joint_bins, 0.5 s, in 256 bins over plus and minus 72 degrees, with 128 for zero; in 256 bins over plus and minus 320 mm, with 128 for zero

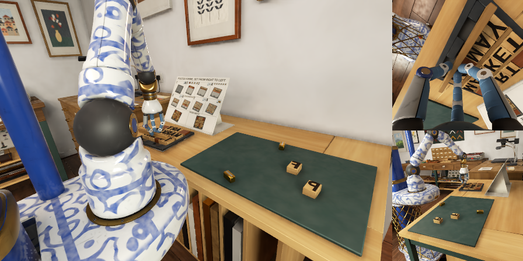R joints -48 32 3 104 -1 44 42, 353 359 71, 0 2 -100, 99 16 0, 10, tips 0 -20 149, 8 5 147, -9 5 147. Torso joints 498. Base. Camera -40 -371 372, 62 70 -36, 73 -68 -7

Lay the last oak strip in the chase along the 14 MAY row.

126 129 128 127 127 127 131 0 128 128 128 128 128 128 128 128 128 128 128 128 128
